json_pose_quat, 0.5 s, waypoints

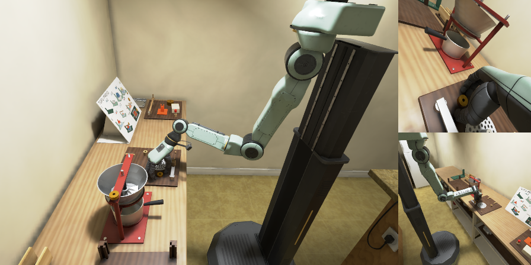R 585 -105 31, 0 0 -100, 91 42 -1, 45, tips 20 24 149, 31 88 150, 8 89 150, -13 49 79. Base. Camera 560 740 809, -15 -83 -53, -99 14 7
{"arm": {"position": [0.585, -0.105, 0.031], "rotation": [0.001, -0.537, -0.844, 0.003], "gripper": 0.045, "thumb": [0.020, 0.024, 0.149], "index": [0.031, 0.088, 0.150], "middle": [0.008, 0.089, 0.150], "ring": [-0.013, 0.049, 0.079]}, "base": [0.000, 0.000, 0.000]}

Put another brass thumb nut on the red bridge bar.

{"arm": {"position": [0.585, -0.105, 0.030], "rotation": [-0.001, -0.537, -0.843, 0.003], "gripper": 0.030, "thumb": [0.020, 0.031, 0.149], "index": [0.031, 0.079, 0.150], "middle": [0.008, 0.079, 0.150]}}
